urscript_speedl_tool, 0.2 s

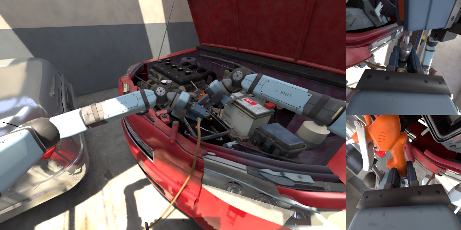R 129 322 529, -68 72 13, 67 69 -29, 19. L 107 324 452, 90 38 -23, 33 -92 -22, 22. Camera 572, 0 58 81, 100 0 0

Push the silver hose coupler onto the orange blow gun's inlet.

speedl(in_tool([0.000, 0.000, 0.000, 0.00, 0.00, 0.00]), a=5) # right
rq_move(254) # right
speedl(in_tool([0.004, 0.012, 0.002, 0.00, 0.02, -0.05]), a=5) # left
rq_move(255) # left
